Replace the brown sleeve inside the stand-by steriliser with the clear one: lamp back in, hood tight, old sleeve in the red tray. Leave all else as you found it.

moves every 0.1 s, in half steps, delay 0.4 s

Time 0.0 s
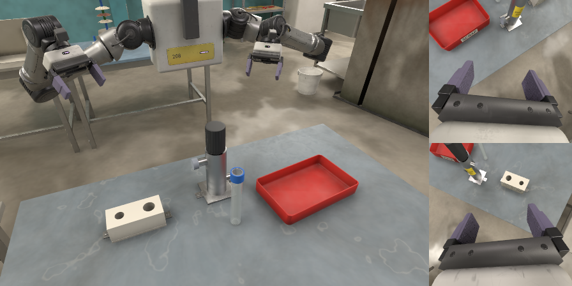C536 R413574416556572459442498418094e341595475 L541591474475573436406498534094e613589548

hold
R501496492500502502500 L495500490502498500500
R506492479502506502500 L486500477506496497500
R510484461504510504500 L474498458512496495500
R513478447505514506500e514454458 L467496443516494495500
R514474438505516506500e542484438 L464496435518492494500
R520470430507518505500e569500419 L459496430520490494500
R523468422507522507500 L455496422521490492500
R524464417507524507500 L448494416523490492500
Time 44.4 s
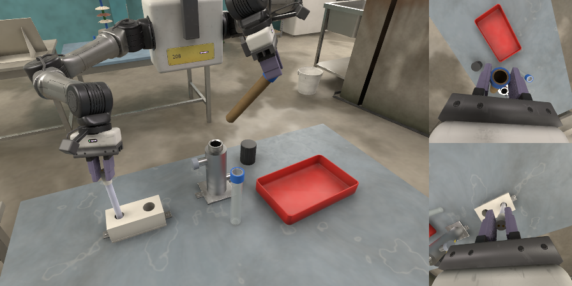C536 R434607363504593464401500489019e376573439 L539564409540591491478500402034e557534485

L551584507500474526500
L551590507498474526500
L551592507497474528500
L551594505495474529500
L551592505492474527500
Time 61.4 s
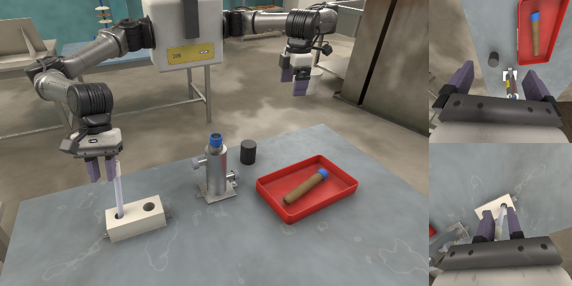C536 R434608363504593463401500489022e376574439 L559587441500600500513500401094e599553511

hold
R500486500500500500540
R500470502500500500540
R500456504498500500540
R501450508496500500540
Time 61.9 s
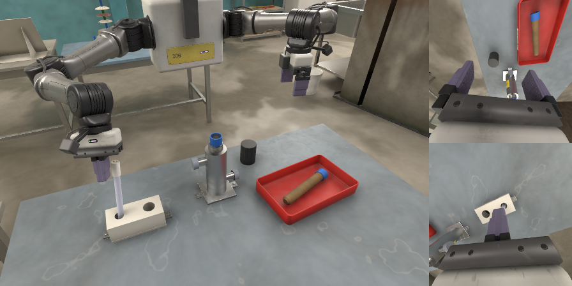C536 R434608363504593463401500489000e376574439 L559587441500600500513500401094e599553511

R506462524490502503540
R512478541485504507540
R515490549483506508540
R514496547485506507536
R511498535488504505500
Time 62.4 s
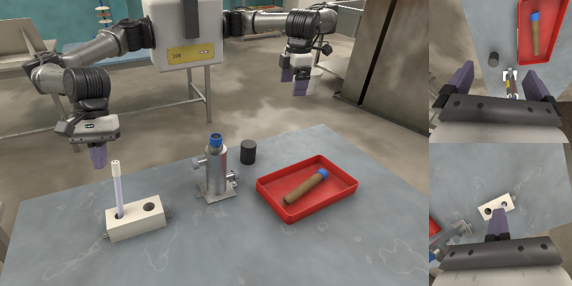C536 R434598365504592461401500489000e375571439 L559587441500600500513500401094e599553511

R506498522490502503500e490496505
R503500512e494492503
hold
hold
hold
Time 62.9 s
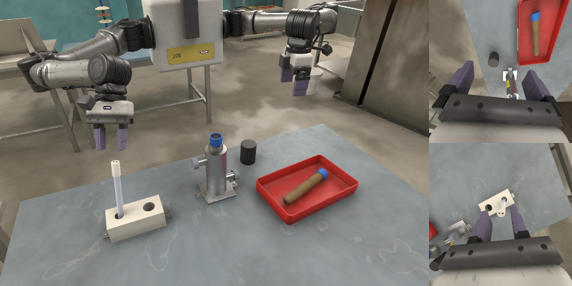C536 R437595376496585448400492494042e371571441 L559587441500600500513500401094e599553512

R499510494500500502490
R499520490
R499528488
R499532486
R497534486
R497532486
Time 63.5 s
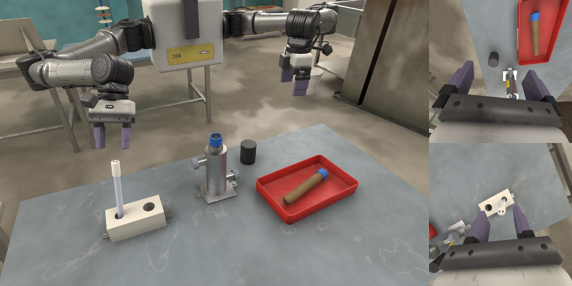C536 R438596376496585447401491494047e370570442 L559587441500600500513500401094e599553511

R499526488
R499520492
R500510496
hold
hold
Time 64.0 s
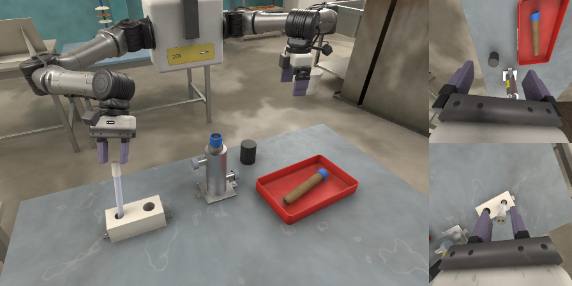C536 R437605373495585447401491494037e371573441 L559587441500600500513500401094e599553511

R500500500500500500463
hold
hold
hold
hold
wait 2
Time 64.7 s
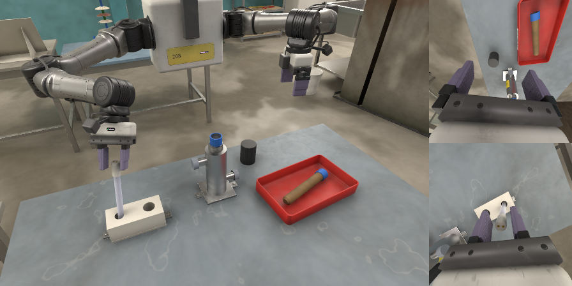C536 R437607371495585447401491494037e371575441 L559587441500600500513500401094e599553511

hold
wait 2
R497492490506500497500 L490516501500500500490
R492484483512498495500 L476534500500498500500
R489478473516496495500 L458558498500496500500e491518485
R487472467519494492500 L446578499500496500500
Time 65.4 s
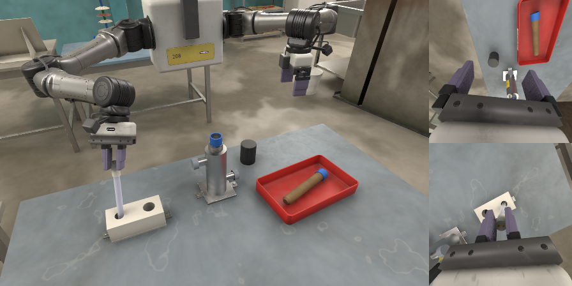C536 R437607371495585447401491494019e371575441 L559587441500600500513500401094e599553511

R489462471517494492500 L440588500500494500500
R490452477514496495500 L438590500500492500500
R495442488508498497500 L436590500500494500500
R502432498 L438590500498494502500
R517428508500496500500 L442584499498494502500
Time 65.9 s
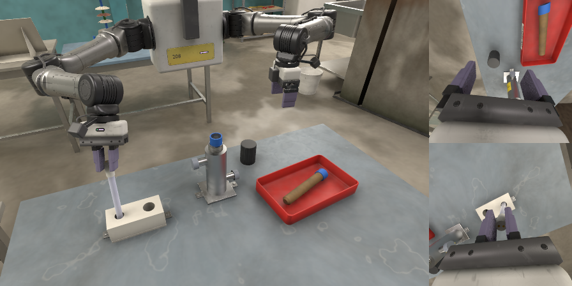C536 R435603366501590457400496491019e374572440 L551599441500600500516500401084e597558508

R538432521500492500500 L448574501500494500500e469534473
R561440532500488500500 L464552499
R578450541500484500500 L480530500
R587454546500482500500 L492514501
R585454546500484500500
